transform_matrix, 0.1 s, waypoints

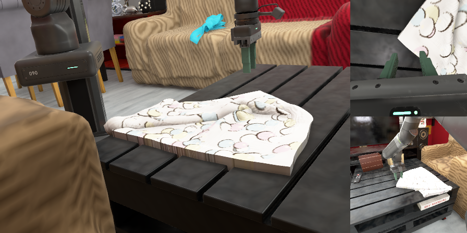R 364 595 570, 1 -1 -100, 83 -56 1, 42. Camera 1322 308 804, -94 5 -34, 10 99 -13
matrix: 0.557 0.831 0.007 0.364 0.831 -0.556 -0.009 0.595 -0.003 0.011 -1.000 0.570; gripper: 0.042

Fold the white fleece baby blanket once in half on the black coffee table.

matrix: 0.570 0.822 0.007 0.358 0.822 -0.570 -0.004 0.616 0.001 0.008 -1.000 0.566
